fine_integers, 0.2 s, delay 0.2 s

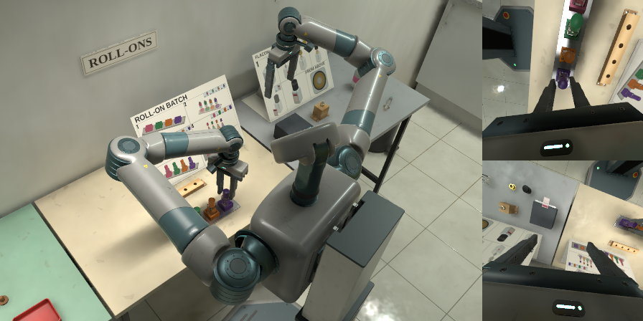R 454 -484 1117, 0 -1 -100, 0 100 -1, 128. L 391 -128 881, 0 0 -100, 98 18 0, 36. Base. Camera -240 694 2137, 40 -56 -72, -78 -63 6
45376,-48424,111693,-14,31402,-102,12800,39133,-12797,88102,-20146,-24087,69,3554,0,0,0

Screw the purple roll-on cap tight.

45368,-48411,111704,-15,31403,-101,12800,39172,-12752,91916,-20148,-24084,68,3554,3,1,3
